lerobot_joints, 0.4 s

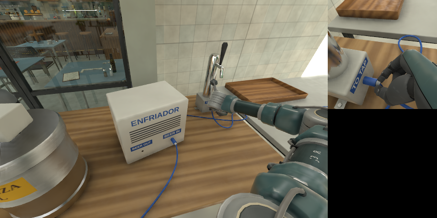R joints 83 102 -98 92 -138 62 -33, 386 -722 51, 61 -25 -76, -51 -85 -13, 0, tips 15 38 124, 16 60 126, 7 45 64, -10 42 58, -21 40 52. Torso joints 586. Base. Head -44 36. Camera 113 -67 524, 58 -56 -59, -70 -72 0
{"j1.pos": 82.7, "j2.pos": 101.5, "j3.pos": -98.1, "j4.pos": 92.1, "j5.pos": -138.3, "j6.pos": 62.5, "j7.pos": -32.9, "grip.pos": 0, "thumb_x.pos": 15.0, "thumb_y.pos": 38.2, "thumb_z.pos": 123.8, "index_x.pos": 15.9, "index_y.pos": 59.6, "index_z.pos": 125.6, "middle_x.pos": 6.9, "middle_y.pos": 44.9, "middle_z.pos": 64.1, "ring_x.pos": -9.7, "ring_y.pos": 42.0, "ring_z.pos": 58.4, "little_x.pos": -21.4, "little_y.pos": 40.4, "little_z.pos": 52.3, "t1.pos": 586.2, "forward.pos": 0.0, "left.pos": 0.0, "turn_left.pos": 0.0, "pan.pos": -44.1, "tilt.pos": 35.7}

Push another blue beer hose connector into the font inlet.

{"j1.pos": 86.7, "j2.pos": 104.1, "j3.pos": -97.2, "j4.pos": 94.6, "j5.pos": -137.5, "j6.pos": 65.5, "j7.pos": -37.0, "grip.pos": 16, "thumb_x.pos": 14.9, "thumb_y.pos": 25.1, "thumb_z.pos": 124.4, "index_x.pos": 14.8, "index_y.pos": 68.7, "index_z.pos": 125.3, "middle_x.pos": 5.9, "middle_y.pos": 44.0, "middle_z.pos": 73.5, "ring_x.pos": -9.7, "ring_y.pos": 41.0, "ring_z.pos": 64.8, "little_x.pos": -21.7, "little_y.pos": 39.5, "little_z.pos": 56.8, "t1.pos": 585.9, "forward.pos": -0.1, "left.pos": 0.0, "turn_left.pos": 0.0, "pan.pos": -44.1, "tilt.pos": 35.7}
